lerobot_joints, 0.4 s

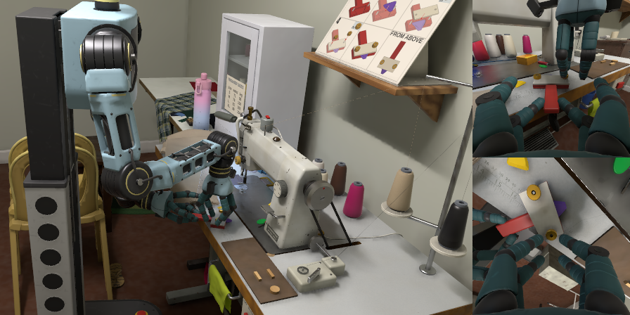R joints 5 14 -37 103 13 -101 75, 352 -111 42, -3 -5 -100, 80 -60 1, 22, tips 19 -19 131, 19 19 131, -19 19 131, -19 -19 131. L joints -13 6 -64 65 -121 -58 -140, 302 -43 25, 95 -30 -8, -30 -96 0, 112, tips 19 70 129, 19 -59 132, -19 -17 131, -19 18 131. Torso joints 788. Base. Camera 178 -1288 738, 17 90 -39, 99 -15 8
{"right_j1.pos": 4.6, "right_j2.pos": 13.7, "right_j3.pos": -36.7, "right_j4.pos": 102.9, "right_j5.pos": 12.5, "right_j6.pos": -101.0, "right_j7.pos": 75.0, "right_grip.pos": 20, "right_thumb_x.pos": 18.8, "right_thumb_y.pos": -19.1, "right_thumb_z.pos": 131.1, "right_index_x.pos": 18.6, "right_index_y.pos": 19.2, "right_index_z.pos": 131.1, "right_middle_x.pos": -18.6, "right_middle_y.pos": 19.1, "right_middle_z.pos": 130.9, "right_ring_x.pos": -18.6, "right_ring_y.pos": -18.6, "right_ring_z.pos": 130.7, "left_j1.pos": -13.3, "left_j2.pos": 6.1, "left_j3.pos": -63.7, "left_j4.pos": 64.9, "left_j5.pos": -121.1, "left_j6.pos": -57.7, "left_j7.pos": -139.9, "left_grip.pos": 100, "left_thumb_x.pos": 18.6, "left_thumb_y.pos": 70.4, "left_thumb_z.pos": 129.1, "left_index_x.pos": 18.6, "left_index_y.pos": -59.0, "left_index_z.pos": 131.9, "left_middle_x.pos": -18.6, "left_middle_y.pos": -17.4, "left_middle_z.pos": 130.6, "left_ring_x.pos": -18.6, "left_ring_y.pos": 17.7, "left_ring_z.pos": 130.9, "t1.pos": 787.8, "forward.pos": 0.0, "left.pos": 0.0, "turn_left.pos": 0.0}

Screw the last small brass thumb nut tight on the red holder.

{"right_j1.pos": 15.5, "right_j2.pos": 24.0, "right_j3.pos": -49.3, "right_j4.pos": 101.7, "right_j5.pos": 24.7, "right_j6.pos": -94.2, "right_j7.pos": 26.8, "right_grip.pos": 20, "right_thumb_x.pos": 19.0, "right_thumb_y.pos": -19.9, "right_thumb_z.pos": 130.5, "right_index_x.pos": 18.6, "right_index_y.pos": 19.1, "right_index_z.pos": 131.2, "right_middle_x.pos": -18.6, "right_middle_y.pos": 19.6, "right_middle_z.pos": 130.8, "right_ring_x.pos": -18.6, "right_ring_y.pos": -18.7, "right_ring_z.pos": 130.6, "left_j1.pos": -13.3, "left_j2.pos": 6.1, "left_j3.pos": -63.7, "left_j4.pos": 64.9, "left_j5.pos": -121.1, "left_j6.pos": -57.8, "left_j7.pos": -139.9, "left_grip.pos": 100, "left_thumb_x.pos": 18.6, "left_thumb_y.pos": 69.9, "left_thumb_z.pos": 129.2, "left_index_x.pos": 18.6, "left_index_y.pos": -58.0, "left_index_z.pos": 131.9, "left_middle_x.pos": -18.6, "left_middle_y.pos": -4.3, "left_middle_z.pos": 125.8, "left_ring_x.pos": -18.6, "left_ring_y.pos": 4.2, "left_ring_z.pos": 125.9, "t1.pos": 787.8, "forward.pos": -0.1, "left.pos": -0.1, "turn_left.pos": 0.0}
